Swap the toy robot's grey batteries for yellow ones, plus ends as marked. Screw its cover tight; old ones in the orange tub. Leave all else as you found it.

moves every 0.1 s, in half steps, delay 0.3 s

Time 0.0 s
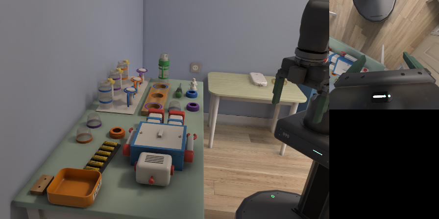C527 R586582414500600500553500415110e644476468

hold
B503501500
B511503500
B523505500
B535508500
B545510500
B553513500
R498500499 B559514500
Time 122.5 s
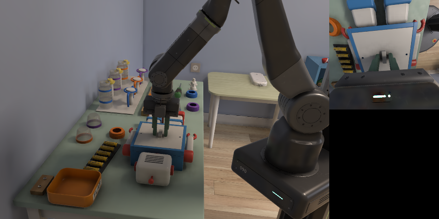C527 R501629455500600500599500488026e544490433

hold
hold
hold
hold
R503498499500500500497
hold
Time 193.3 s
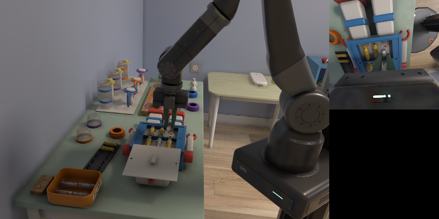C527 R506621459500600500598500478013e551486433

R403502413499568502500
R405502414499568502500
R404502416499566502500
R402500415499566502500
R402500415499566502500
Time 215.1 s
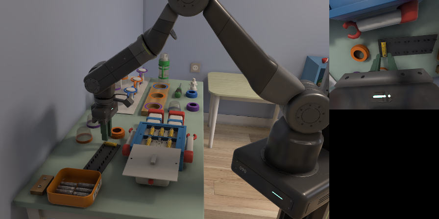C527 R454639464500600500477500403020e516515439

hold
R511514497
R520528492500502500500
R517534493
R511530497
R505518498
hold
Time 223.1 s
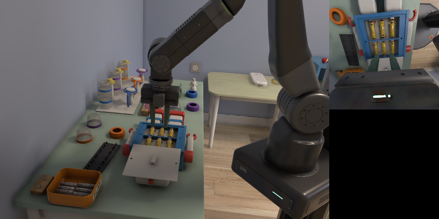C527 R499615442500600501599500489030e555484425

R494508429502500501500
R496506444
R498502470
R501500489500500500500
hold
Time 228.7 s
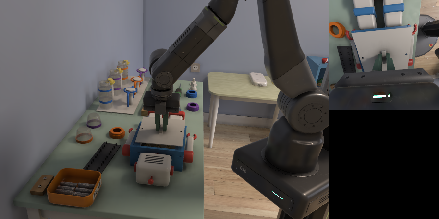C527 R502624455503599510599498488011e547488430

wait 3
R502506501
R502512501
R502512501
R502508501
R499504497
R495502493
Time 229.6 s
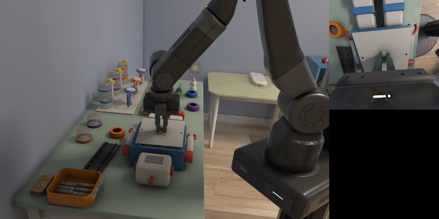C527 R502625455503599510599498488011e546489430

R493500492
R494500495501500503500
R496502495500500504500
R499504497498500504500
R501504498495500502500
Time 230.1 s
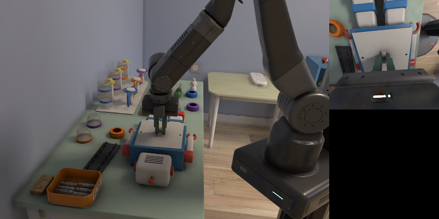C527 R501626455503599510599498488011e544490430

R501504498493500501500
R501502498493500501500
R501502498493500501500
R501502498495500502500
R501502498495500502500
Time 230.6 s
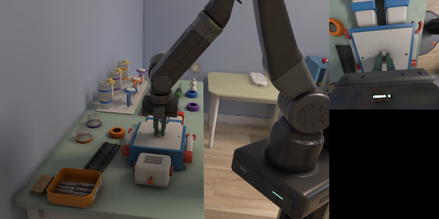C527 R500628454501600506599500488011e544490431

R501502498495500502500
R501502498
R501504498
hold
hold
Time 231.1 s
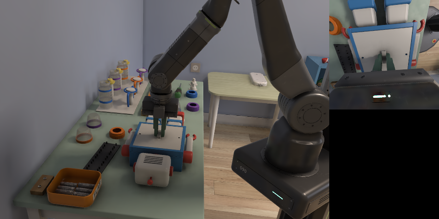C527 R500628454500600501599500488011e544491433

R501502498497500501510
R501500498497500501509
hold
hold
hold
hold
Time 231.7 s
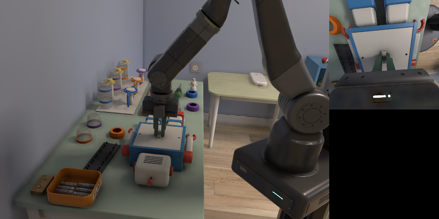C527 R500628454500600500599500488020e544491433

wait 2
R501488498
R499476497500502500500
R487456491500510500500
R466444482500520500500
R429456463499538502500
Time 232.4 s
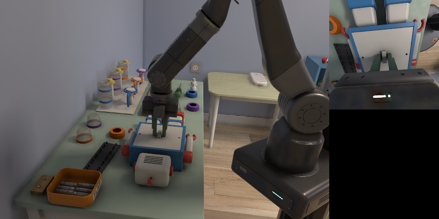C527 R500627454500600500599500488020e545490433

R396482448498556504500
R379498439497566505500
R377500438497568505500
R377498438495568504500
R377498438495568504500
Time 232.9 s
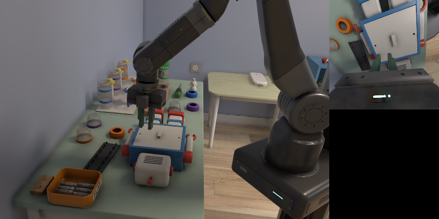C527 R482618445498600499590501456020e541492427

R377500438497568505500
R377500438497568505500
R379498439495568504500
R381498442495568504500
R392508448497560505500
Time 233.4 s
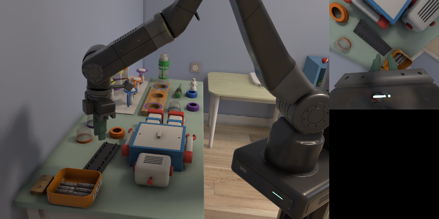C527 R449618429494600500547502412020e524506419

R410522456497550505500
R441542469498534504500
R470560484498518504500
R490568497
R500562500501502503500
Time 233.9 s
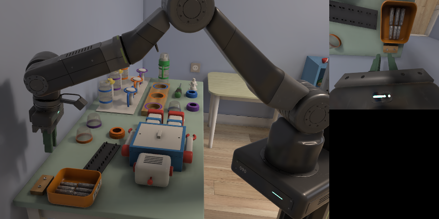C527 R420622415491600501495500400020e509525411

R502536501
R503512499500500500500
hold
hold
hold
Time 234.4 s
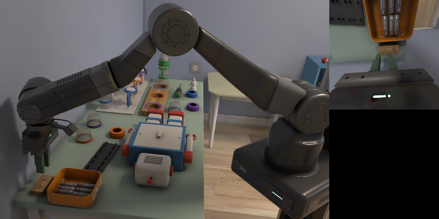C527 R418636414490599501490500401020e505532411

hold
R503496499
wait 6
R503516499
R501534498
R501536498
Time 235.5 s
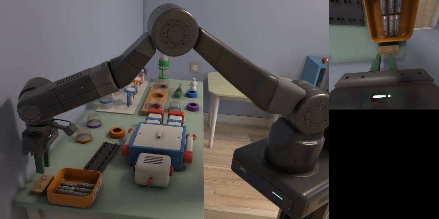C527 R418636414490600501490500401020e505532411

R501526498499498502500
R503516499
R504512502
R502508501
R503506499
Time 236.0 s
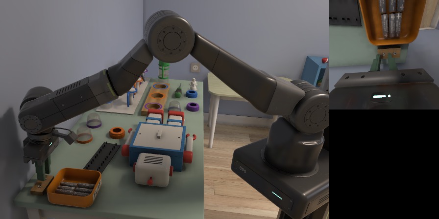C527 R418643414490599501491500400020e503536410

R503504499
hold
hold
R503500499500500500487
R503496499
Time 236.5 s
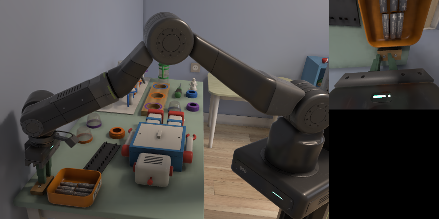C527 R418644414490599501491500400020e503537410

hold
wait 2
R503498499500500500497
hold
hold
R502486501
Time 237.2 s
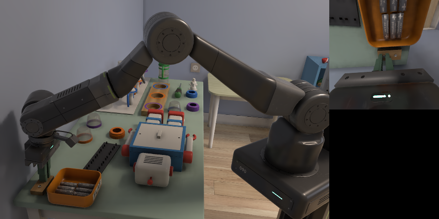C527 R418644414490599501491500400007e503537410

R502468501
R503440499
R506414501
R523394508500490500500
R549392519500478500500
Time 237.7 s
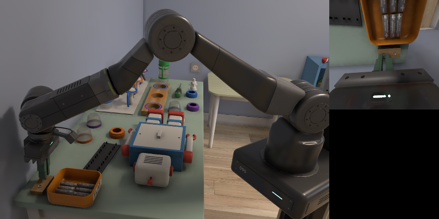C527 R418638414490599501491500400007e504533411

R589426533500462500500
R623470546500446500500
R638494552500438500500
R640498553500438500500
R640498551501438498500
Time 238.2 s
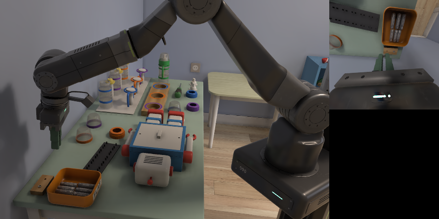C527 R435618421490599498517500402007e520510416

R640498553503438499500
R640500553501438498500
R641500553501438498500
R641500553500438500500
R640498553500438500500
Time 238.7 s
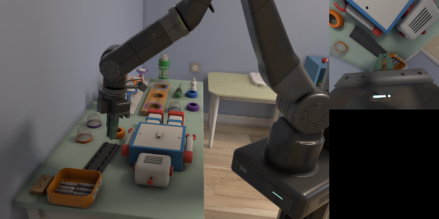C527 R472618435492599493568500427007e540493425

R635498552501440498500
R625500550501444498500
R600510538501456498500
R570518525501468498500
R534514513
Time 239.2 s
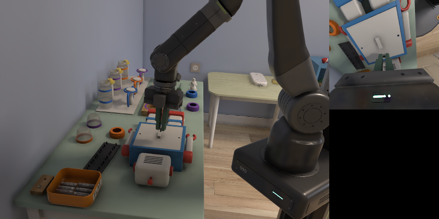C527 R508618449497599490596500473007e558483432

R512504504500494500500
hold
hold
hold
hold
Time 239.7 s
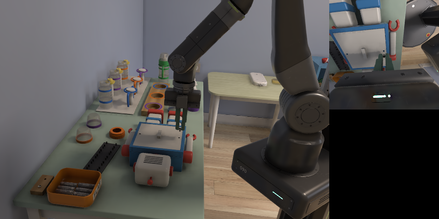C527 R517620452499599489599500488007e560483434

R498500499
hold
hold
R501500498
hold
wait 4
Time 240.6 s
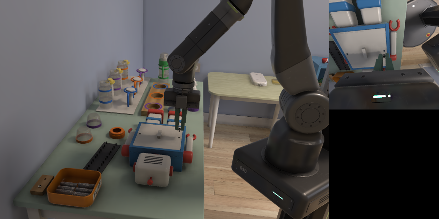C527 R517621452499599489599500488007e559483434

R503514499502502501500
R503528499
R503530499503500499500
R503520499
R501514498
R501510498
hold
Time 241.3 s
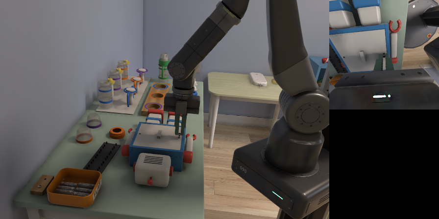C527 R517626452499600491599500488007e554485435

hold
hold
hold
R503500499499500502513
hold
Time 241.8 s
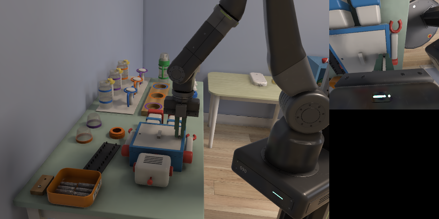C527 R517628452499600491599500488007e552486435

R501498498500500500500
hold
hold
R502500501
hold
hold
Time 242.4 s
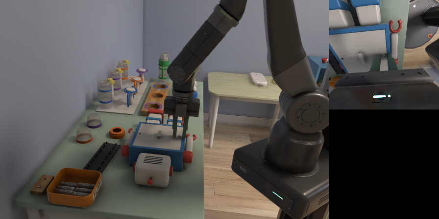C527 R517627452499600491599500488020e552486435

hold
R501490498
R499476497500502500500
R483456489500508500500
R461448480500518500500
R423462462500534500500
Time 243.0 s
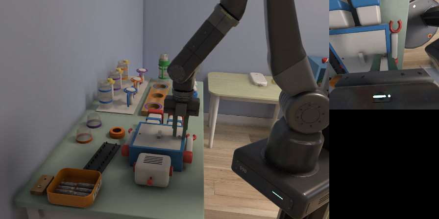C527 R517625452499600491599500487020e555485435

R392486448500548500500
R374498439500556500500
R370500437500558500500
R370500437499558502500
R372500438499558502500
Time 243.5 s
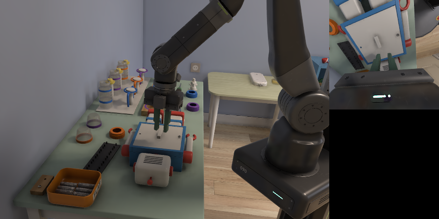C527 R494618442496600492589500455020e551486428

R374500439499558502500
R371498440499558502500
R371498440499558502500
R373500441499558502500
R374500439499558502500
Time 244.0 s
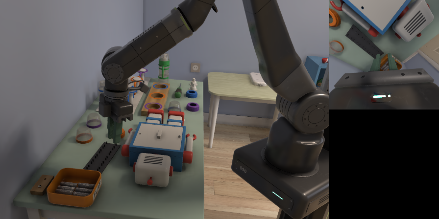C527 R460618425493600495554500416020e533498419

R375500441499556502500
R387506448501552503500
R406520455499544502500
R437542469499530502500
R465562484499516502500
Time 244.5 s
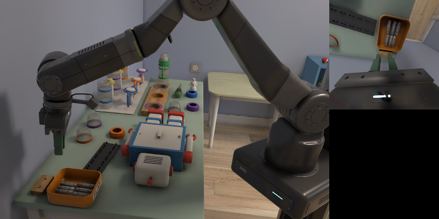C527 R426619410491600500505500400020e515518410

R488568494
R499562497499502502500
R503538499
hold
hold
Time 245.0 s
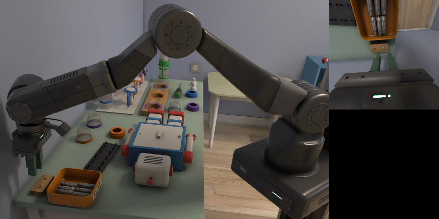C527 R417634405491600501490500401020e505534406

hold
hold
hold
R504498500
R504496500
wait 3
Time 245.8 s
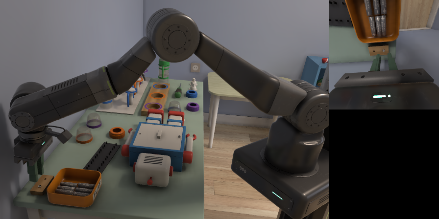C527 R417636405490600501490500401020e505534406

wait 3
R503516499
R503532499502500501500
R502534501
R502522501
R502518501
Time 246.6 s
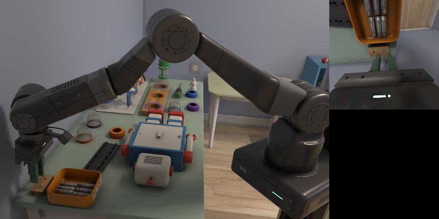C527 R417639405490600501490500401020e504536406

R503516499
R503508499
hold
R503498499
hold
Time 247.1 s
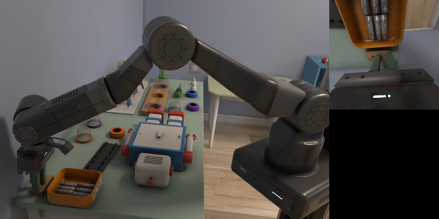C527 R417644405490600502490501401020e503539405

R503498499500498500487
hold
hold
hold
hold
R502498501499500502497
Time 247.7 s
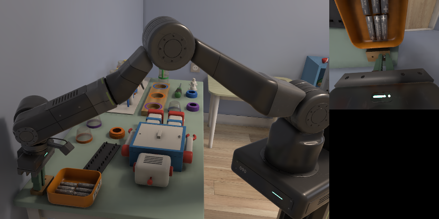C527 R417644405490600501491500400008e503539405

hold
hold
hold
R501486498
R501470498
R503442499
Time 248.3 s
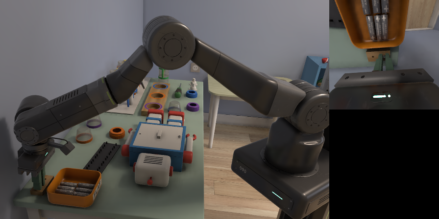C527 R417644405490599501491500400007e503538406

R506420501
R517398511500492500500
R534392525500478500500
R567422549500456500500
R598466571501438498500
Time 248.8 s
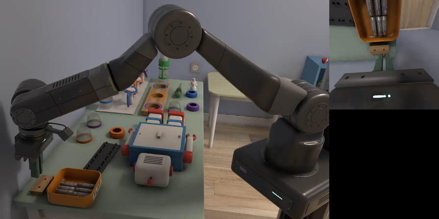C527 R418628406489599501493500400007e508529407

R612492583501428498500
R614498584500426500500
R614498584500424500500
R614498584502424501500
R614498584502426501500
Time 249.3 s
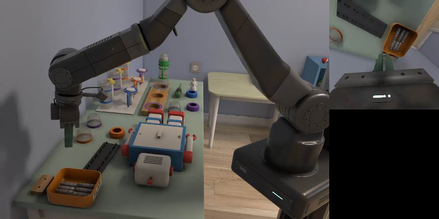C527 R442618424490599495546500411007e523506419

R614498584501426498500
R609498581501428498500
R601502575501432498500
R580510558501446498500
R556516540501464498500
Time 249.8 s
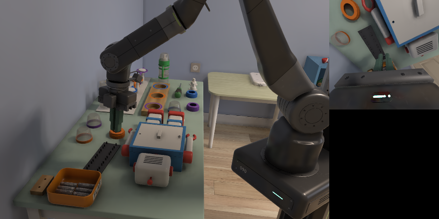C527 R472618447495599490592501460007e537494431

R528512519502482501500
R511502506502494501500
R503498499
hold
hold
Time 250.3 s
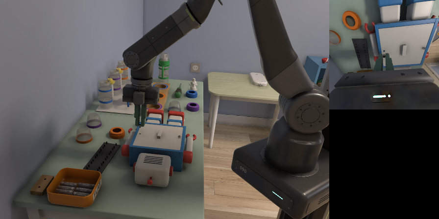C527 R484621456498599490599501488007e541492436

hold
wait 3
R501514498
R501530498
R501530498
R503520499
